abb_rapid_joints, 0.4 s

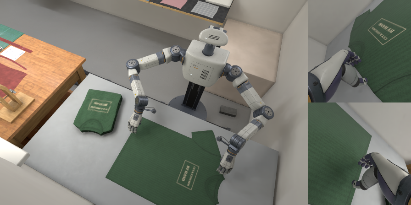R joints 75 50 -77 93 54 -65 47, 653 -258 41, 0 0 -100, 100 0 0, 58, tips 15 10 124, 21 83 126, 4 84 125, -12 84 122, -28 86 109. L joints 64 56 -60 88 58 -64 30, 654 355 42, 0 0 -100, -100 0 0, 58, tips 15 -10 125, 21 -83 126, 4 -83 125, -12 -84 122, -28 -86 109. Torso joints 582. Base. Camera 1159 61 1299, -50 -20 -84, -42 90 4
T_ROB_R: MoveAbsJ [74.9,49.9,-76.5,93.2,54.2,-65.4,47.2], vmax, fine, tool0;
T_ROB_R: g_MoveTo 58.3;
T_ROB_R: Set_thumb [15.1,10.1,124.2];
T_ROB_R: Set_index [20.9,83.2,125.7];
T_ROB_R: Set_middle [4.1,83.6,125.4];
T_ROB_R: Set_ring [-12.4,84.0,121.7];
T_ROB_R: Set_little [-27.6,86.1,109.0];
T_ROB_L: MoveAbsJ [64.0,56.2,-60.1,87.9,57.8,-64.4,30.0], vmax, fine, tool0;
T_ROB_L: g_MoveTo 58.0;
T_ROB_L: Set_thumb [15.3,-10.2,124.7];
T_ROB_L: Set_index [20.9,-82.9,125.6];
T_ROB_L: Set_middle [4.1,-83.4,125.2];
T_ROB_L: Set_ring [-12.4,-84.4,121.7];
T_ROB_L: Set_little [-27.7,-86.0,109.0];
Set_torso [582.3];
Set_base [0.0,0.0,0.0];

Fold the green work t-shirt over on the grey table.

T_ROB_R: MoveAbsJ [73.8,49.7,-76.8,92.8,53.3,-64.3,47.5], vmax, fine, tool0;
T_ROB_R: g_MoveTo 58.5;
T_ROB_R: Set_thumb [15.3,9.7,124.5];
T_ROB_R: Set_index [20.9,83.4,125.7];
T_ROB_R: Set_middle [4.1,83.4,125.4];
T_ROB_R: Set_ring [-12.4,84.5,121.7];
T_ROB_R: Set_little [-27.5,86.0,109.3];
T_ROB_L: MoveAbsJ [62.9,55.8,-60.3,87.6,57.0,-63.2,30.5], vmax, fine, tool0;
T_ROB_L: g_MoveTo 58.5;
T_ROB_L: Set_thumb [15.4,-9.8,124.7];
T_ROB_L: Set_index [20.9,-82.5,125.7];
T_ROB_L: Set_middle [4.1,-82.8,125.3];
T_ROB_L: Set_ring [-12.4,-84.2,121.6];
T_ROB_L: Set_little [-27.5,-85.9,108.9];
